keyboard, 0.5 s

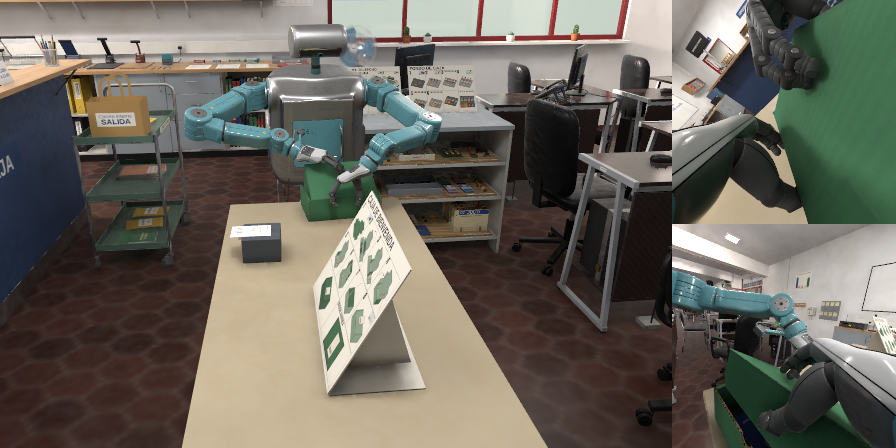R -8 580 1854, 66 73 20, 57 -31 -76, 63, tips 15 8 124, 21 86 125, 4 85 125. L 31 653 1728, -7 99 -7, 96 9 26, 63, tips 15 -7 125, 21 -85 125, 4 -85 125. Base. Camera 715, 0 39 92, 100 0 0

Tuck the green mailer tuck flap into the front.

R> a5 f20 w11 k8 e1 l6 x5 L> w1 index 0 -1 1
